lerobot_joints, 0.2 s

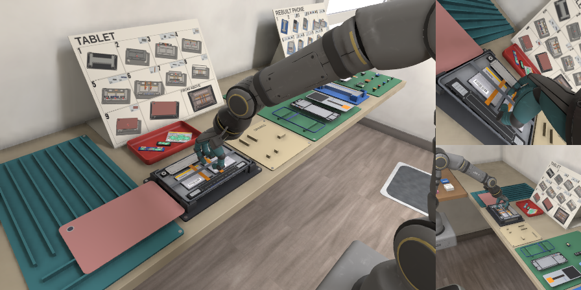R joints 31 14 31 117 -16 22 11, 491 -1 890, -14 0 -99, 99 0 -14, 13, tips 14 23 91, 13 61 96, 6 36 62. Torso joints 492. Base. Camera 123 352 1303, 58 -59 -57, -69 -72 4
{"j1.pos": 30.6, "j2.pos": 14.4, "j3.pos": 30.7, "j4.pos": 116.7, "j5.pos": -15.9, "j6.pos": 22.4, "j7.pos": 10.6, "grip.pos": 16, "thumb_x.pos": 14.1, "thumb_y.pos": 23.0, "thumb_z.pos": 90.8, "index_x.pos": 13.1, "index_y.pos": 61.1, "index_z.pos": 95.9, "middle_x.pos": 5.6, "middle_y.pos": 36.3, "middle_z.pos": 62.2, "t1.pos": 491.8, "forward.pos": 0.0, "left.pos": 0.0, "turn_left.pos": 0.0}

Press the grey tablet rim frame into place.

{"j1.pos": 32.0, "j2.pos": 12.7, "j3.pos": 32.1, "j4.pos": 115.7, "j5.pos": -13.4, "j6.pos": 25.0, "j7.pos": 8.5, "grip.pos": 14, "thumb_x.pos": 14.0, "thumb_y.pos": 23.0, "thumb_z.pos": 90.8, "index_x.pos": 14.1, "index_y.pos": 57.1, "index_z.pos": 92.9, "middle_x.pos": 5.6, "middle_y.pos": 36.3, "middle_z.pos": 62.4, "t1.pos": 492.1, "forward.pos": 0.0, "left.pos": -0.1, "turn_left.pos": 0.0}
